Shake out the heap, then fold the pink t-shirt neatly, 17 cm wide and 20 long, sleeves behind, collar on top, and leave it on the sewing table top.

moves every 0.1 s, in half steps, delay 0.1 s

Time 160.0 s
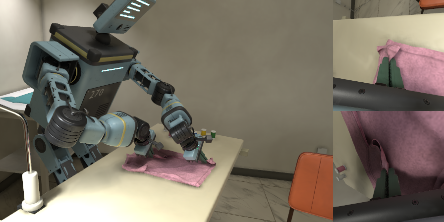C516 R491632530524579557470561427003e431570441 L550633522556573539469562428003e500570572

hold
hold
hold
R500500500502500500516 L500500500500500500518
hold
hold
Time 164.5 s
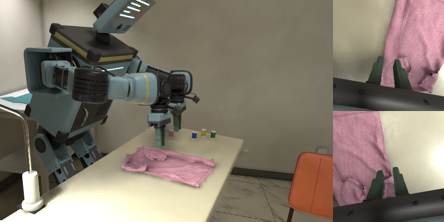C516 R502605494508598482462486409028e448540446 L518605543507600497461500408033e524564620

R540510478504500500500 L460516500485500511500
R550516473506500497500 L449522497483500514500
R554520471506500497500 L443524491479502514500
R552520471506500497500 L443526487477502516500
R550522475506500495500 L446528483478502518500
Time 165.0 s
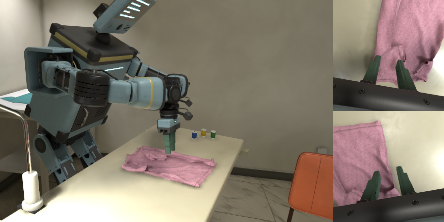C516 R514609487509599487462491408033e450543447 L505610541496598481461481410033e521573626

R544524478506500495500 L450528478477500516500
R541524482506500497500 L455530474475500514500
R537526485506500497500 L459530470475500512500
R535530487 L463532463475500512500
R531532487504500498500 L462532457473500510500e476538506
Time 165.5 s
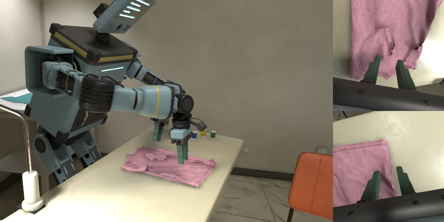C516 R525616482511599492461497408033e453548451 L492618534483590460465457417033e515585631

R525530490504500498500 L466532455475500510500e476536502
R521528492 L472528456477500510500
R516524497502500498500 L480522462483500508500
R510518497 L487516471486500505500
R504508498 L493508485
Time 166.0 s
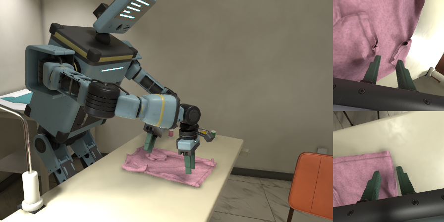C516 R531623480512599494461499408033e455552453 L485625524476579444470439427033e510592630

R500504500 L498504496
hold
L500500500
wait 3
L500498500
hold
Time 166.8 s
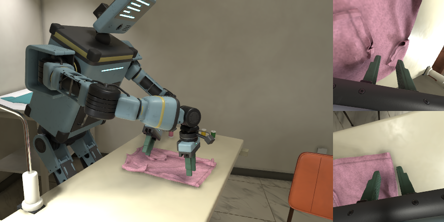C516 R531624480512599495461500408033e455553453 L484626522475577441470436429033e509594629

hold
hold
R500504500 L504506496500502500500
R502510498 L505512490500506500500
R502518498 L505516484500508500500
R502520498 L504518480500510500500
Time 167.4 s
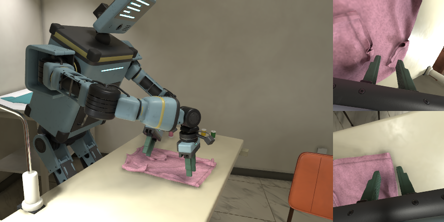C516 R531626480512599495461500408033e456554454 L485627520473577442468436430033e509594627

R500522498 L504518478500512500500
R502522498 L502518476500512500500
R502522500 L495512472500510500500
R502520500 L494506472500508500500
R500518498 L492504473
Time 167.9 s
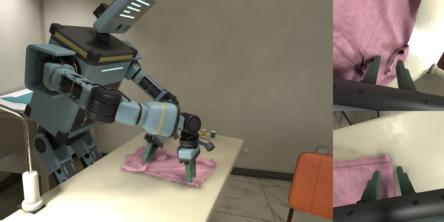C516 R532631480512599495461500408033e456556455 L485631514468577445462436433033e509594621

R500516498 L488504473
R500514500 L484502473
R500512500 L482502476
R500510500 L484502481
R502506500 L487502487
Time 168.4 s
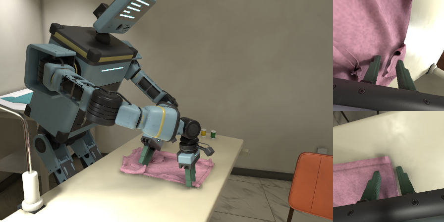C516 R532635479512599495462500408033e456559456 L481632506467577445461436434032e507595613

L491502493
R500502500
hold
hold
L502496502496498502500
L502492504494494503500
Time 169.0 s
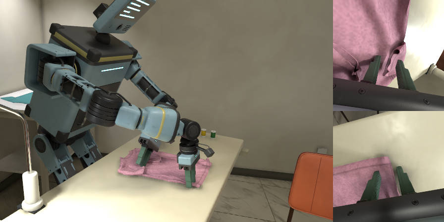C516 R532636479512599495462500408033e456559456 L480632505467577445461436434032e506595612

L502492502496492502500
L500496498498494502500
L497498492
L493500487e501496490
L492500481
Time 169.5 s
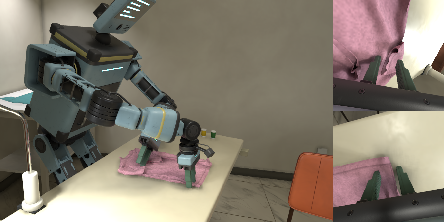C516 R532636479512599495461500408033e456559456 L480630505468575442465434434033e506596613

L492500479
L492500479
L492500483
L497500490
hold
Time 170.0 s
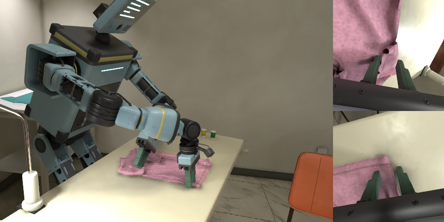C516 R532636479512599495461500408034e456559456 L478630500468575442465434434033e505596608

hold
L500502500504500498496
L500502500510500495500
L500502500513500491500
L502504502519500490500
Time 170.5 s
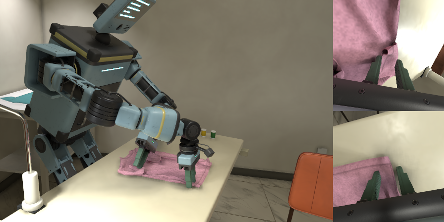C516 R532636479512599495461500408034e456559456 L478631499470578445464438431029e505594605

L502504502523500488500
L500502502523500488500
L500502502523500488500
L502502502525500488500
L500504502525500486500
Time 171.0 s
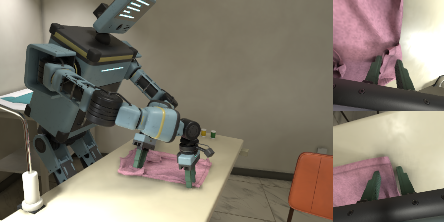C516 R532636479512599495461500408033e456559456 L478632500480591463458458420029e506588594

L500504502525500486500
L500504502525500488500
L500504502523500488500
L500506502521500488500
L500508500521500490500e486476461
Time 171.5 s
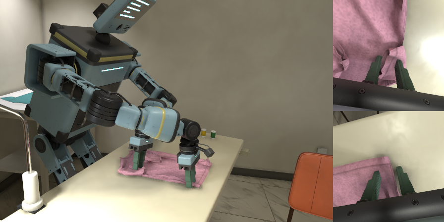C516 R532636479512599495461500408033e456559456 L478633500491598484454482413029e502582583

L500506500517500492500
L500502500511500493500
L500502500506500495500
hold
hold
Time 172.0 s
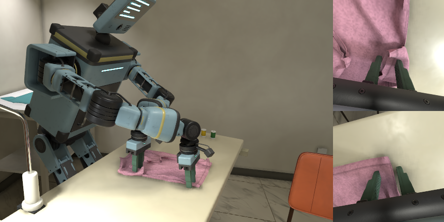C516 R532636479512599495462500408033e456559456 L478634501497600496453495412029e500579577

hold
hold
hold
L500502500
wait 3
R500502500
L500502500
R500504500 L500504500
L500506500
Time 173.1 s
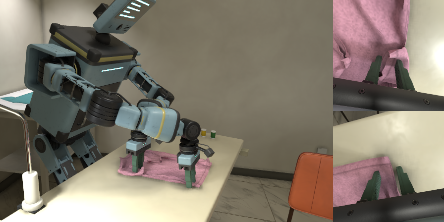C516 R532636479513599495461500408033e456559456 L478635501497600496453495412029e500579577

R500504500
R500506500 L500504500
hold
R500504500
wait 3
L500502500502500500500
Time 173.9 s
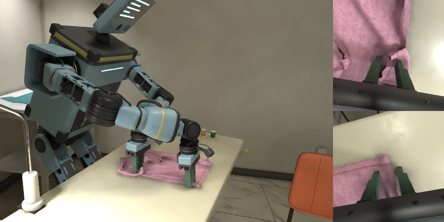C516 R532636479513599495461500408033e456559456 L478636501497600496453495412029e500579577

L500502500508500497500
L500502500513500493500
hold
R500506500 L500502500504500498500
L502504500
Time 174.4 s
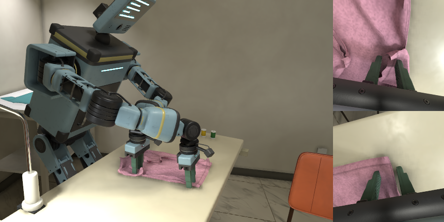C516 R532636479513599495461500408033e456559456 L478636501501600502453502412029e498578574

R500504500500500500500
hold
hold
R500504500500500500497 L500504500500500500497
hold
R500504498500500500497 L502502500502500500497
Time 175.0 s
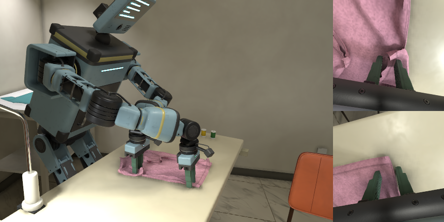C516 R532636479513599495461501408030e456559456 L478636500501600502453502412025e497578574

hold
R500506498500500500497 L500504502500500500497
L500504502
R500504500498502500497 L502504500500500500497
L502504500
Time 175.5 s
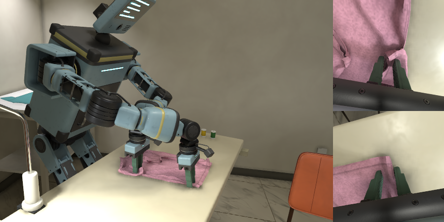C516 R532636479513599495461501408022e456559456 L478636500501600502453502412017e497578574

R500506498500500502497 L502504500500500500497
hold
R500504498498500500497 L502502500502500500497
R500504498498500500500
R500506498500500500497 L500504500500500500497
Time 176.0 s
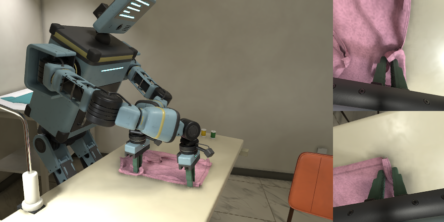C516 R532636479513599495461500408016e456559456 L478636500501600503453503412011e497578573

hold
R500504500500500500497 L502504502500500500497
hold
R500506498498500500497
hold
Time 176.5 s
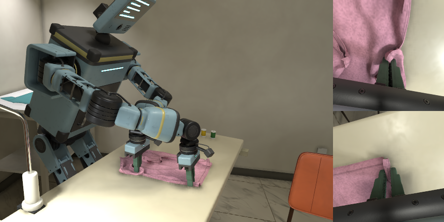C516 R532636479513599495461501408006e456559456 L478636500501600502453503412003e497578574

R500504498500500500497
L502504500500500500508
hold
R500506500
hold
R500506500500500502508 L500502500
